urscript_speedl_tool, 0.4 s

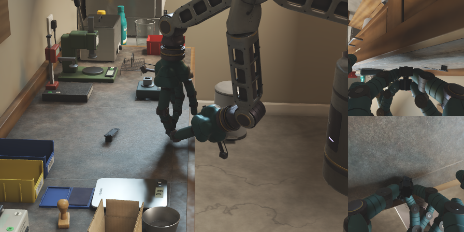R 6 827 1909, 0 100 0, 41 0 91, 26, tips 0 -28 231, 37 124 232, 0 26 234, -37 125 232. L 40 866 1874, -60 51 62, -72 -1 -69, 19, tips 0 25 231, 37 -123 233, 0 -22 234, -37 -124 233. Camera 910, 1 39 92, 100 -2 0

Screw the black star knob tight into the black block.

speedl(in_tool([0.000, 0.000, 0.000, 0.00, 0.00, 0.00]), a=5) # right
rq_move(216) # right
set_thumb([0.000, -0.027, 0.007]) # right
set_index([0.000, 0.000, 0.000]) # right
set_middle([0.000, 0.040, 0.011]) # right
set_ring([0.000, 0.000, 0.000]) # right
speedl(in_tool([0.000, 0.000, 0.000, 0.00, 0.00, 0.00]), a=5) # left
rq_move(250) # left
set_thumb([0.000, 0.000, 0.000]) # left
set_index([0.000, 0.000, 0.000]) # left
set_middle([0.000, 0.000, 0.000]) # left
set_ring([0.000, 0.000, 0.000]) # left
